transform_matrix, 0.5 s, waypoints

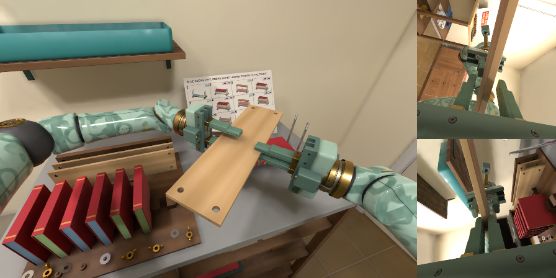R 465 9 265, 24 97 0, -1 0 -100, 7. L 481 68 267, -24 -97 0, 1 0 100, 35. Base. Head 18 37. Camera 159 27 512, 76 24 -60, 31 -95 0
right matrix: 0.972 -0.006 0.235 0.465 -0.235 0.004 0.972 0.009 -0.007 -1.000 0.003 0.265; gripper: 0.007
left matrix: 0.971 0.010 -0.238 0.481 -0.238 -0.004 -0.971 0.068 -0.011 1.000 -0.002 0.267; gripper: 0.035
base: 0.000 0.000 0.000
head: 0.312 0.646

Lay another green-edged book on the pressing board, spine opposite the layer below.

right matrix: 0.972 -0.003 0.235 0.464 -0.235 0.009 0.972 0.010 -0.005 -1.000 0.008 0.266; gripper: 0.000
left matrix: 0.975 0.017 -0.221 0.490 -0.220 -0.047 -0.974 0.111 -0.027 0.999 -0.042 0.261
head: 0.314 0.646
